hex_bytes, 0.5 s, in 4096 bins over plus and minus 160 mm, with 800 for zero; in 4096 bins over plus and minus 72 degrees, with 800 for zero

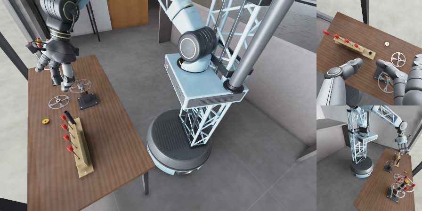R -388 408 464, -26 90 -33, -78 0 62, 37, tips 0 -31 176, 30 123 159, 0 29 178, -30 124 157. Base. Camera 1422, 4 75 66, 100 -5 0

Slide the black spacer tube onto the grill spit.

722853D148627C6745C1F800800800800800800800800800800800800800800800
